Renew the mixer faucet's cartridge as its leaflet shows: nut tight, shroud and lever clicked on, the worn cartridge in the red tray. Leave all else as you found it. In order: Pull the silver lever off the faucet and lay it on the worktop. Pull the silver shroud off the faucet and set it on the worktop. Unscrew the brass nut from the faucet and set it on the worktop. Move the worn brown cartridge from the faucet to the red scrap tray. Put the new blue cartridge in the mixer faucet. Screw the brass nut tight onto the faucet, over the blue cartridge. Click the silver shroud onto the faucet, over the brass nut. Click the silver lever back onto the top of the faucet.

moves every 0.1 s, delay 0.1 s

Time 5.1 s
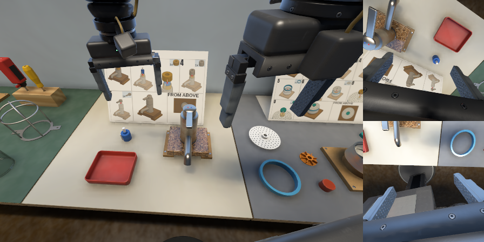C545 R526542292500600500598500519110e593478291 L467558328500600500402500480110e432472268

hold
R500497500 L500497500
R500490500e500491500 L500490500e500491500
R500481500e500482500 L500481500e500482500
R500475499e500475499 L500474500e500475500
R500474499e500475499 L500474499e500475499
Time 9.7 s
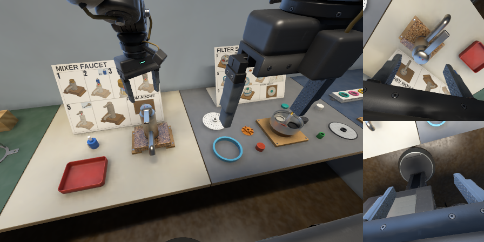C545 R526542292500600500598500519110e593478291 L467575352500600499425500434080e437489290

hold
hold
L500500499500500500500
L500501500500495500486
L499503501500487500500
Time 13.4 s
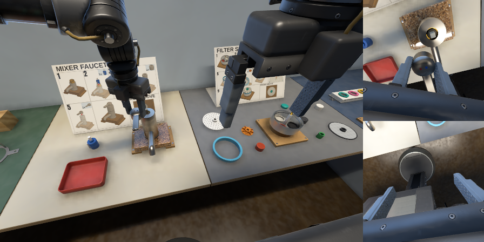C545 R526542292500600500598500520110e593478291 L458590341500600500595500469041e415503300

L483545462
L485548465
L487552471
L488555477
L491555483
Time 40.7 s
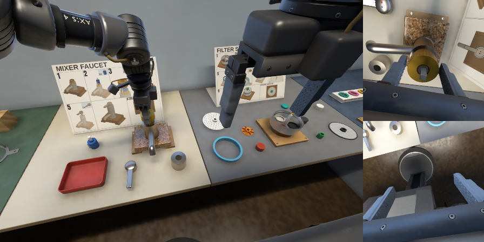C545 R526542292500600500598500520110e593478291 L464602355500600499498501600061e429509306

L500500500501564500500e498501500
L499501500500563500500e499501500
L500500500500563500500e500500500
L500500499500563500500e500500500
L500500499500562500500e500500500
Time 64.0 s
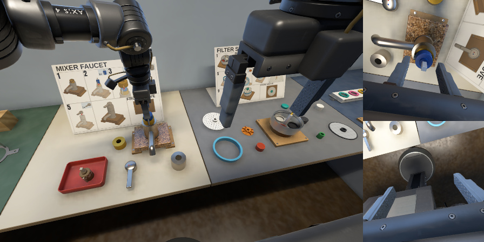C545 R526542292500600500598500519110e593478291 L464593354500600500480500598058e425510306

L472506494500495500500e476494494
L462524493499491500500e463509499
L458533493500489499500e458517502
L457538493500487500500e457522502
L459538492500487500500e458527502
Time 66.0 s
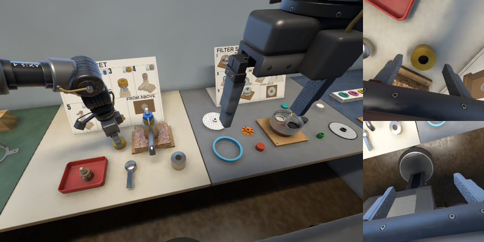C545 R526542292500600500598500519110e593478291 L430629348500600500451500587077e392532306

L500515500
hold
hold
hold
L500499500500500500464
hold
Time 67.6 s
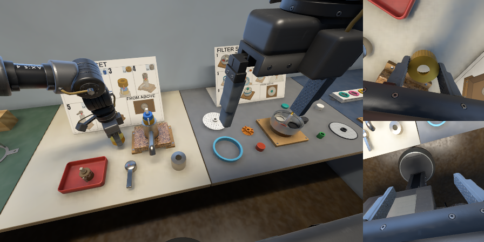C545 R526542292500600500598500519110e593478291 L430623348500600500446500584051e393527305

L514445502499488500500
L519447504499487500500e520468495
L526449506500486500500e529464495
L532453507500486500500e535466496
L538459507500487500500e541471497
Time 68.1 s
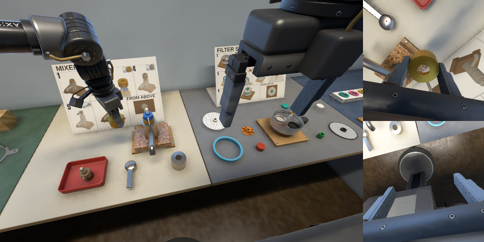C545 R526542292500600500598500519110e593478291 L438601350500600500431500573051e400515302

L543465508500487500500e546477499
L545473509500489500500e548485501
L546481510500490500500e547494504
L539494508500493500500e537502506
L525508505500495500500
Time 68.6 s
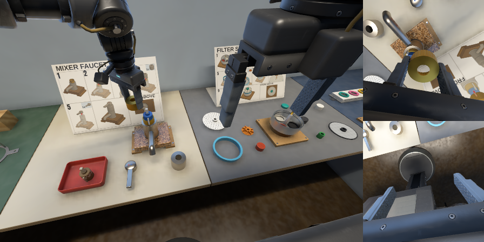C545 R526542292500600500598500519110e593478291 L459584354500600500417500556051e425505303

L512514502
L503510501
hold
hold
hold
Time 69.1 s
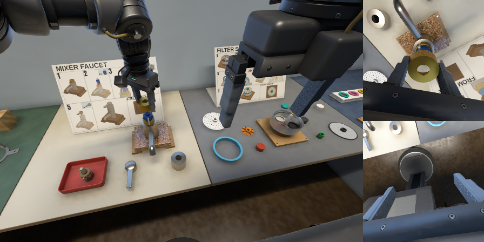C545 R526542292500600500598500520110e593478291 L464589355500600500416500554051e427508305

hold
hold
L499506500
L499512500
L499519499
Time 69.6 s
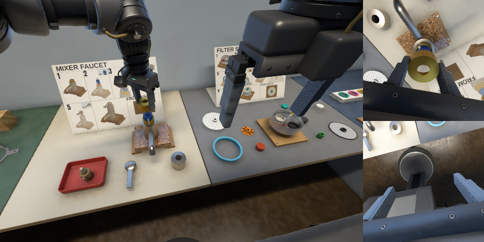C545 R526542292500600500598500519110e593478291 L464589355500600500416500554051e427509305

L500521500
L500520500
L500517500
L500515499
L500513499501503500500
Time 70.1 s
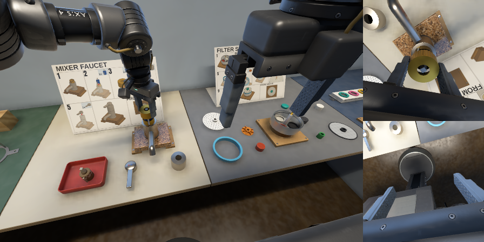C545 R526542292500600500598500519110e593478291 L464599355500600500416500554051e425514308

L500508500501522500500
L500503500500544500500e505491496
L500500500500559500500
L500500500500562500500
L500500500500562500500e509486493
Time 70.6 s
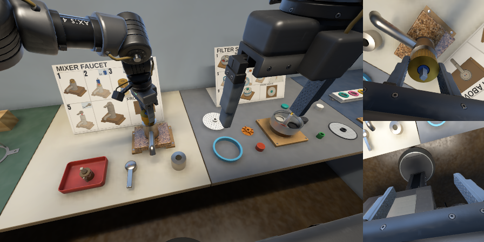C545 R526542292500600500598500519110e593478291 L464602355500600500449500586051e426513308

L500500500500562500500
L500500500500563501500e508492496
L500500500500562501500e502498499
L500500500500562500500e500500500
L500500500500562500500e501500500
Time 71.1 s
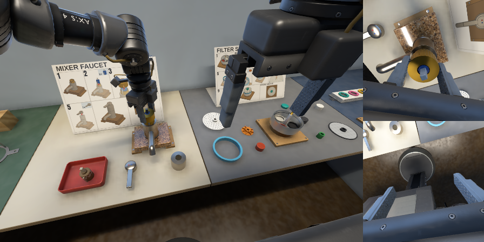C545 R526542292500600500598500519110e593478291 L464602355500600500548500588051e428509305

L500500500500563500500e501500500
L500500500500562500500e500501501
L500500500500562500500e500501501
L500500500500562500500e501500500
L500500500500563500500e501500500
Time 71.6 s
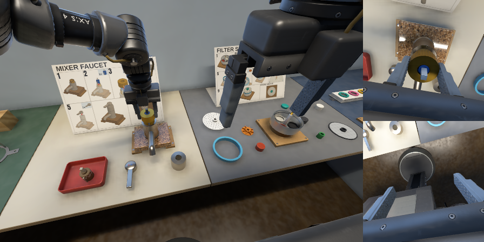C545 R526542292500600500598500519110e593478291 L464602355500600500600500504051e429509305

L500500500500563500500e500501500
L500500500500562500500e499502501
L500500500501563500500
L500500500501563500500e501498499
L500500500501563500500e500500500
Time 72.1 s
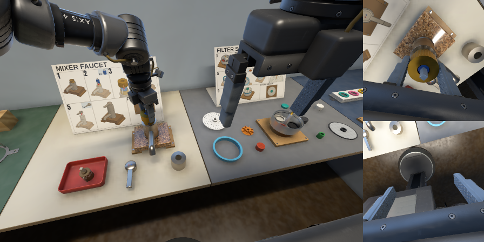C545 R526542292500600500598500519110e593478291 L464602355500600500555500417051e429509305

L500500500501562500500e499501501
L500500500501562500500e500499500
L500500500501562500500
L500500500500559500510
L500500500500540500500
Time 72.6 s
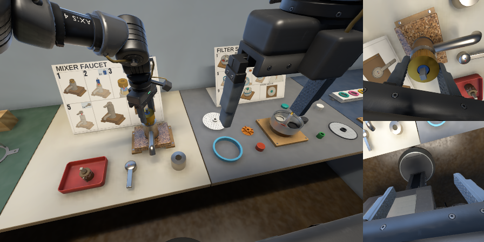C545 R526542292500600500598500519110e593478291 L464602355500600500447500415051e431507304

L500500500501518500500
hold
L499500500500496500500
L500500500500476500500
L500500500500455500500
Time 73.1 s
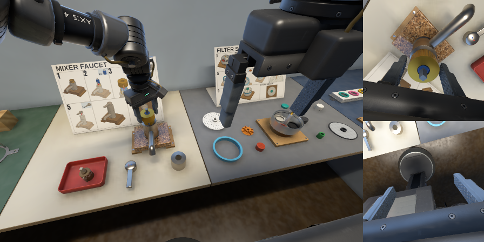C545 R526542292500600500598500519110e593478291 L464602355500600500430500428061e431507304

L500500500500441500500
L500500500500437500500
L500500500500437500500
L500500500500437500500
L500500500500437500500
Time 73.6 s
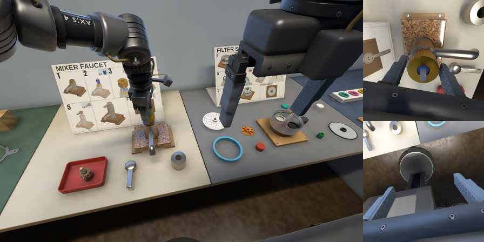C545 R526542292500600500598500519110e593478291 L464602355500600500509500400061e427512307

L500500500501437500500
L500500500500437500500
L499500500500437500500e496507503
L500500500500437500500e500500500
L500500499500437500500e500499500
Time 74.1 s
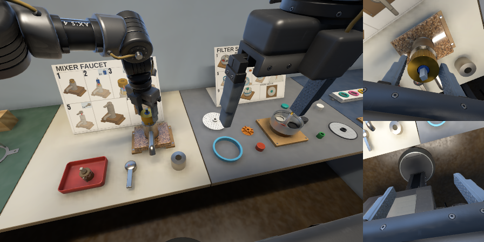C545 R526542292500600500598500519110e593478291 L464602355500600500594500467061e424518309

L501500499500438500500e500500500
L500500500500437500500e499501500
L500500500500437500500e500500500
L500500500500437500500e500501500
L500499500500437500500e500500500
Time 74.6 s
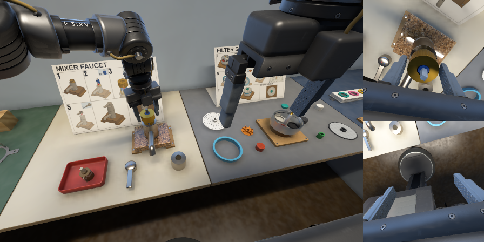C545 R526542292500600500598500519110e593478291 L464603355500600500577500564061e424518309

L500500500500437500500e500499499
L500500500500437500500e500499499
L500500499500437500500e500501500
L500500500500437500500e500500500
L500500500500437500500e500500500
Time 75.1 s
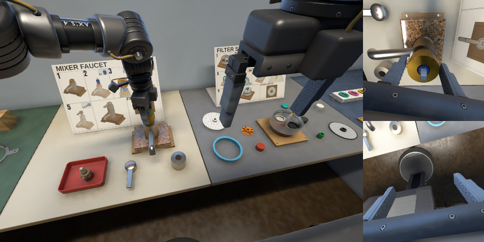C545 R526542292500600500598500519110e593478291 L464602355500600500483500599061e424518309

L500500500500437500500e500500500
L500500500500441500500e500499499
L500500500500459500500
hold
hold
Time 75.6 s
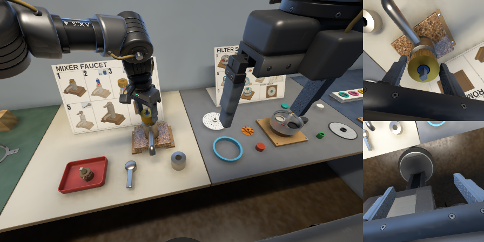C545 R526542292500600500598500519110e593478291 L464602355500600500414500551061e424518310

hold
L499499499500500500480
hold
hold
L500500500
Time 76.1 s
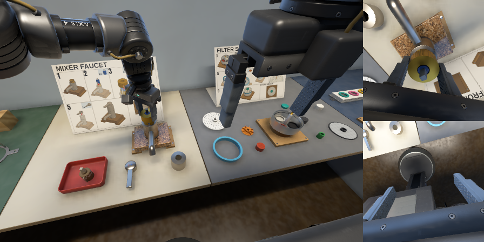C545 R526542292500600500598500519110e593478291 L464602355500600500413500550051e424518309

L500500500500504500500
L500500500500523500500e503493497
L500500500500545500500
L500500500500559500500
L500500500500563500500e507485493
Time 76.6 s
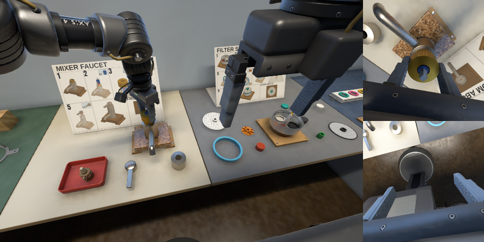C545 R526542292500600500598500519110e593478291 L464602355500600500438500578051e425515309

L500500500500563500500
L500500500500563500500
L500500500500563500500
L500500500500563500500e505494497
L500500500500563500500e503498499
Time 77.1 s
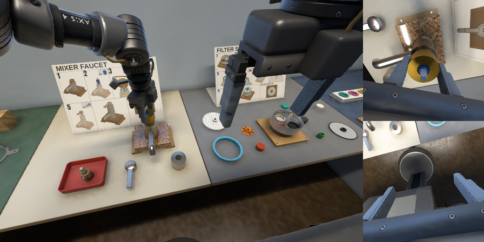C545 R526542292500600500598500519110e593478291 L464602355500600500536500593051e428509306

L500500500500563500500e500501501
L500500500500563501500e500501501
L500500500500563501500e501501501
L500500500500563501500e502500500
L500500500500563501500e502500500
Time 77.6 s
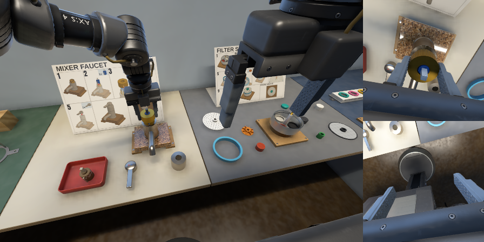C545 R526542292500600500598500520110e593478291 L464603355500600500599500517051e428509305

L500500500500563501500e501500500
L500500500500563500500e501500500
L500500500500563501500e502499499
L500500500500563501500e501501500
L500500500500564500500e500501500
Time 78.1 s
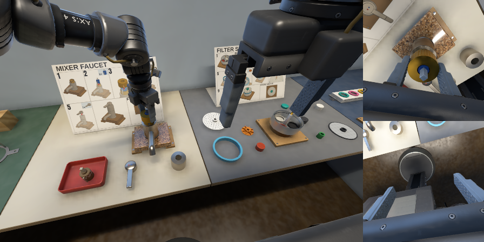C545 R526542292500600500598500519110e593478291 L464603355500600500564500423051e429509305

L500500500500563500500e500499499
L500500500501563500500e501498499
L500500500501563500500e499500500
L500500500500564500500
L500500500500560500510
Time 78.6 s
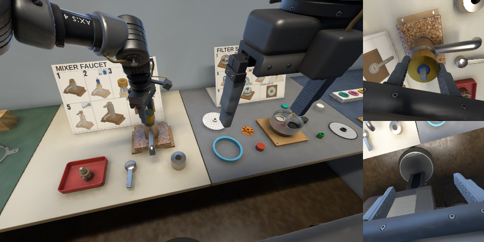C545 R526542292500600500598500519110e593478291 L464602355500600500466500406051e429509305

L500500500500540500500
hold
L500500501501504500500
L499500500501496500500
L499500500500477500500
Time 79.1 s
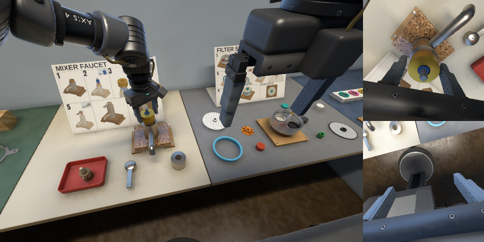C545 R526542292500600500598500519110e593478291 L464602355500600500428500430061e431507304

L500500499500455500500
L500500500500441500500
L500500500500437500500
L500500500500437499500
L500500500500437500500
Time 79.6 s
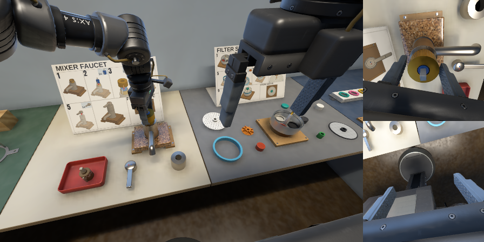C545 R526542292500600500598500519110e593478291 L464602355500600500499500400061e428511306

L500500500500438500500
L500500500500437500500
L500500500500437500500e494510504
L500500499500437500500e497506503
L500500500500437500500e500501501
